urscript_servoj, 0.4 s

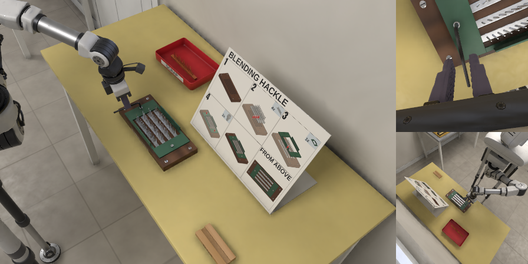R joints -76 115 88 133 77 69 -47, 612 37 83, 14 -2 -99, -18 -98 -1, 21. Torso joints 557. Base. Camera 298 -818 1008, 37 51 -78, 81 -58 0
servoj([-1.3272, 1.9992, 1.5422, 2.3254, 1.3398, 1.2096, -0.8144])
rq_move(207)
set_torso([0.557])
set_base([0.000, 0.000, 0.0000])

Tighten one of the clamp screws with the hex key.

servoj([-1.3136, 1.9346, 1.5635, 2.3379, 1.4080, 1.2354, -0.8324])
set_torso([0.558])
set_base([0.000, 0.000, -0.0003])
